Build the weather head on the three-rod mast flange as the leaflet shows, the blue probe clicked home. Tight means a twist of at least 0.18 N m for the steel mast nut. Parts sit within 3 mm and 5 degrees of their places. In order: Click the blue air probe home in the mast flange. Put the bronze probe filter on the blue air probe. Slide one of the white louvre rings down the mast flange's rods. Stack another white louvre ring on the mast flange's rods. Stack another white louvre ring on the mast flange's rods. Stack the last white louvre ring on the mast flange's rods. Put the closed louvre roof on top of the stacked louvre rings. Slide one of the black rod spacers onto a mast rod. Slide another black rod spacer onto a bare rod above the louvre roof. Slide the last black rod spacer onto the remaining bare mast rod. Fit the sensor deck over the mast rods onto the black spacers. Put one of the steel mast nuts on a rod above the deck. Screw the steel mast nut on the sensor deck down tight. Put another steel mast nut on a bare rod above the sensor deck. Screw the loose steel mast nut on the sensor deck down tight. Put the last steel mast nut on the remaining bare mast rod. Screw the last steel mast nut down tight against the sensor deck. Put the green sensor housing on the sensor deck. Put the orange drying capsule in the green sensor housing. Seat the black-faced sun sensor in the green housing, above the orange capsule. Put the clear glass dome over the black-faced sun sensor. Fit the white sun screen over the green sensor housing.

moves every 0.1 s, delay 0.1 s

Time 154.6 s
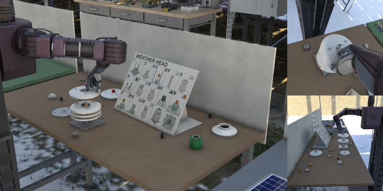C521 R448656663521595478408526528007t513540601i513583604m505536562r491534556l482533550e473596606

hold
R499501501499499499500t500502500
R498503502498499498500e501498508
R498509502498500498500t500502499e502495507
R499513501499500499500
R499515500t500502499
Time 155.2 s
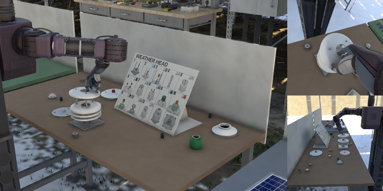C521 R447658663523595477408529527005t513541601i513582604m505536562r491534556l482533550e474594608

R499516499i500498501
R499515499t500504499i500497501
hold
Ri500497500
R499511499
R499510499
